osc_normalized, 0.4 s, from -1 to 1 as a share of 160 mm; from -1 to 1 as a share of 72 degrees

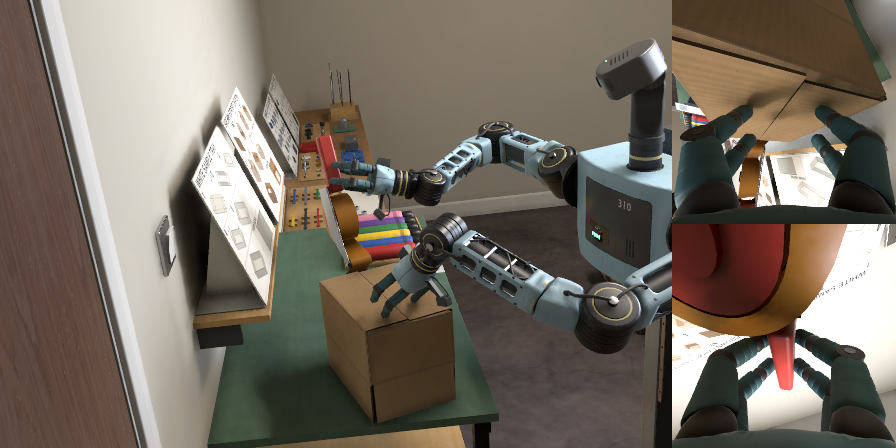R 553 -425 1210, 92 -27 27, 15 90 42, 16, tips 19 -15 130, 19 17 130, -19 16 130, -19 -16 131. L 558 -105 1039, 22 -60 -77, 94 35 0, 64, tips 18 40 131, 19 -40 131, -19 -40 131, -19 40 131. Base. Camera 1062 1178 1756, -28 -89 -37, -94 33 -11

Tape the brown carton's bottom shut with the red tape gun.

[-0.004, 0.349, 0.090, -0.213, -0.005, 0.000, 0.98, 0.000, 0.000, 0.000, 0.000, 0.000, 0.000, 0.000, 0.000, 0.000, 0.000, 0.000, 0.000, 0.000, 0.000, 0.000, 0.000, 0.000, 0.000, -0.29, -0.002, -0.006, -0.003, 0.000, 0.000, 0.000, 0.000, 0.000, 0.000, 0.000, 0.000, 0.000, 0.000, 0.000, 0.000]
